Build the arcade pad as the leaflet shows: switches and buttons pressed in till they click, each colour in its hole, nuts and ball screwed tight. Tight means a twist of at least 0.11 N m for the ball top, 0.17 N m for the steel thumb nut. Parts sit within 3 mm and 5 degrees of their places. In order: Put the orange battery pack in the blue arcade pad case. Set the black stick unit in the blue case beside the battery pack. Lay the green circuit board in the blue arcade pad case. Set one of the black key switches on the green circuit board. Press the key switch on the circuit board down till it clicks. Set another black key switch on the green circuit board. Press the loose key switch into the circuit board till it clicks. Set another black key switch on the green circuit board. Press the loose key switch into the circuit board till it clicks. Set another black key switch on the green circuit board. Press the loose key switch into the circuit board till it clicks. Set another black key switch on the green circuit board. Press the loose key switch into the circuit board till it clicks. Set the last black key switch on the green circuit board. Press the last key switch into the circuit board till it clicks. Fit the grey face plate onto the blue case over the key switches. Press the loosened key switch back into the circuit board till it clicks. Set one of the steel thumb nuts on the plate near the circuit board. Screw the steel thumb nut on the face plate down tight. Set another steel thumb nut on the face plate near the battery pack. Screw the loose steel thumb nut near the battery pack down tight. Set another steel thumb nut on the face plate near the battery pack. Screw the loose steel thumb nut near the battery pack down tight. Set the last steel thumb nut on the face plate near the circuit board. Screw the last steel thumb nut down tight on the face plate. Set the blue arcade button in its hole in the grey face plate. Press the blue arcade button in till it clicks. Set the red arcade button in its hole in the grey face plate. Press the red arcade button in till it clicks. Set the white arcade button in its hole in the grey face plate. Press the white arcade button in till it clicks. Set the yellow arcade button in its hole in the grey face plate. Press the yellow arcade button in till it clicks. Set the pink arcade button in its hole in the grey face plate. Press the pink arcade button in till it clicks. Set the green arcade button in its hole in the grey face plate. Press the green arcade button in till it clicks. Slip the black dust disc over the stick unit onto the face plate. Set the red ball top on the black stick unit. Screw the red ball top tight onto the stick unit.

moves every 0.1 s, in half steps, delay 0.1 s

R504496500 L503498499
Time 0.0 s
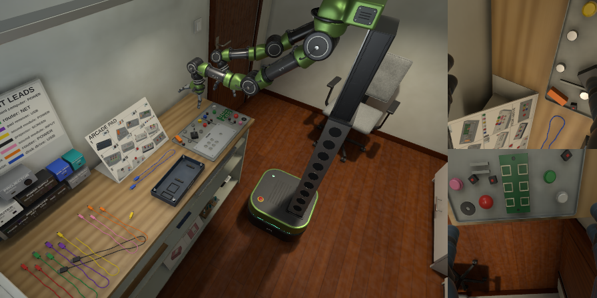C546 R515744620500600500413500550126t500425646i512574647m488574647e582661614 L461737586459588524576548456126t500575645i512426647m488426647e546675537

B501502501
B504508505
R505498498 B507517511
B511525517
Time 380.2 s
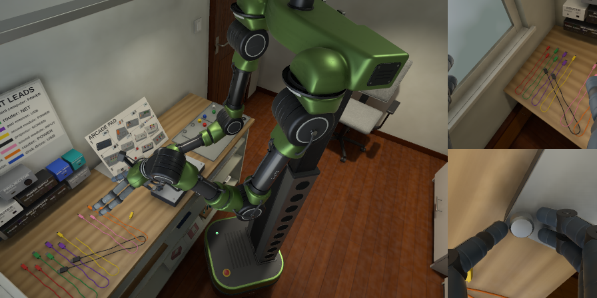C546 R426780449501600500599499516029t500477645i512522646m488523646e517692483 L422665362419553475494534594126t500575645i512425647m488426646e529690374

hold
hold
R502498501
hold
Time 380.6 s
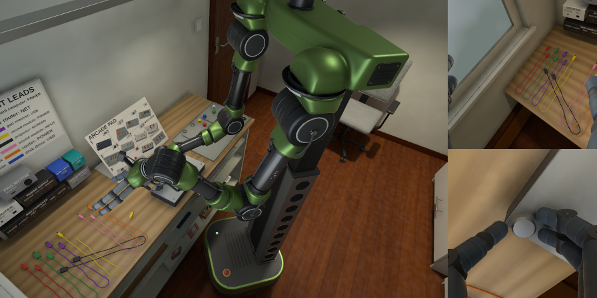C546 R425780449500600500597500524029t500477645i512522646m488523646e517693483 L422665362419553475494534594126t500575645i512425647m488426646e529690374

R502498501500502500500t500504500i500496500m500496500
R502498501500506500500
R502498501500510500500t500504500i500496500m500496500
R502498501499514502500t500504500i500496500m500496500
R502498501500524500500t500501500i500499500m500499500
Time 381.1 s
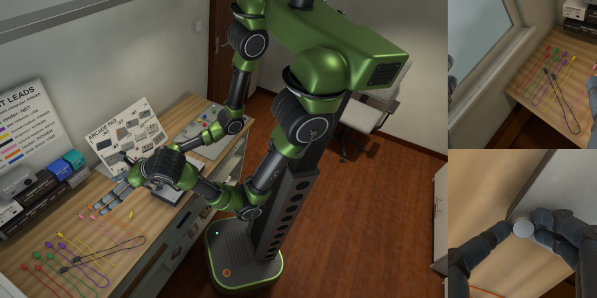C546 R425779449500600500598500520021t500480645i512518646m488519646e517693483 L422665362419553475494534594126t500575645i512425647m488426646e529690374

R502498501500538500500t500505498i500496499m500497499
R502500501500562500500t500511495i500492497m500493497
R502500501500588500500t500515494i500489496m500490496
R504500502500614500500
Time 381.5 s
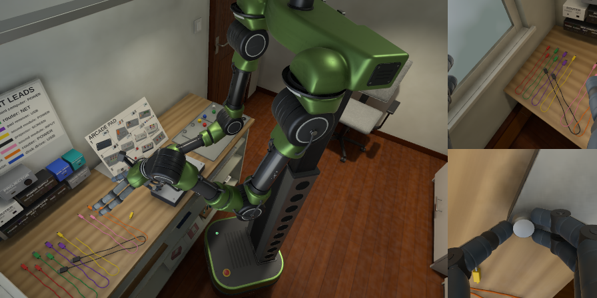C546 R425780449501600499600499498016t500483644i512516646m488516645e517692483 L422665362419553475493534594126t500575645i512425647m488426646e529690374

R504498502502634501500
R504498502502646501500m500492498
R504498502502650501500
R502498501502652501500
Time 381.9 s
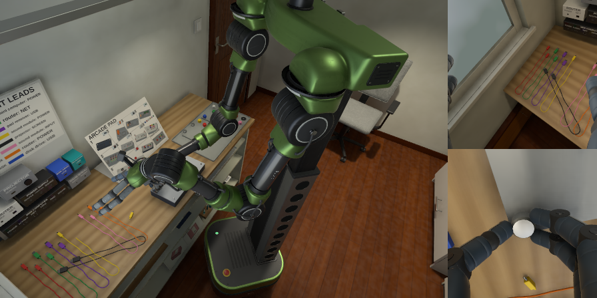C546 R425780449500600498574499433015t500483644i512516646m488515645e510691478 L422665362419553475493534594126t500575645i512425647m488426646e529690374

R503498499503652499500
R503498499504654497500
R503498499502654496500
R503498499502654496500
